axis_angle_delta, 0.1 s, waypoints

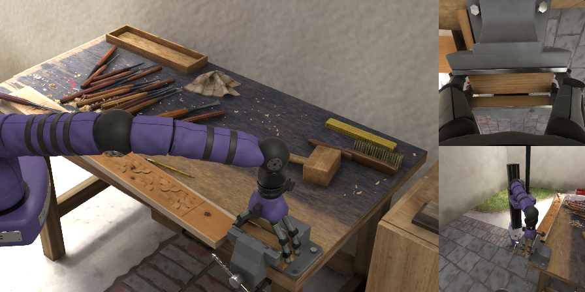R 710 -176 97, 0 0 -100, 70 -71 0, 126, tips 18 -79 143, 18 75 145, -18 75 145, -18 -78 144. Camera 483 -1341 1204, 8 81 -58, 100 -9 1

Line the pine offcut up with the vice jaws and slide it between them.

position: -0.3 -0.1 -0.1; rotation: 0.02 -0.29 0.96 0.7; gripper: 12.4; thumb: 0.1 0.0 0.0; index: 0.0 0.0 0.1; middle: 0.0 0.0 0.1; ring: 0.0 0.0 0.1
